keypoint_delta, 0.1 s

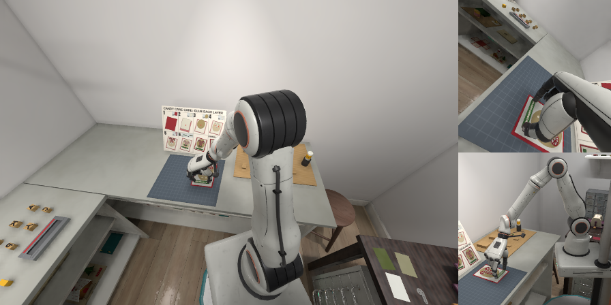R -156 725 478, 2 100 2, -99 2 13, 41, tips 21 24 177, 21 109 178, 9 64 89, -15 61 79, -31 60 72. Base. Camera 1566, 0 72 69, 100 0 0

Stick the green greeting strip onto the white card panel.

R501503501482501503511499499t501508499i501492499m500500500r500500500l501500500 B500500500
